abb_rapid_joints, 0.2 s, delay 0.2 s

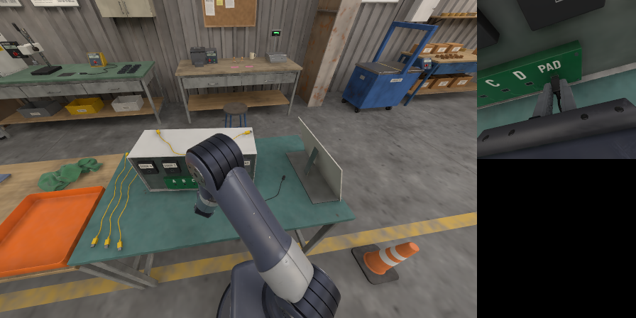R joints -47 54 102 62 -40 154, 506 287 75, 81 3 -58, 5 -100 1, 15. Torso joints 591. Base. Head 0 45. Camera 22 155 760, 71 0 -70, 0 -100 0
MoveAbsJ [-46.5,54.0,102.3,62.0,-40.0,153.7], vmax, fine, tool0;
g_MoveTo 14.8;
Set_torso [591.4];
Set_base [0.0,0.0,0.0];
Set_head [0.0,44.7];

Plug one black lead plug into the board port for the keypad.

MoveAbsJ [-45.7,54.4,100.8,62.5,-39.3,152.9], vmax, fine, tool0;
g_MoveTo 0.0;
Set_head [0.1,44.7];
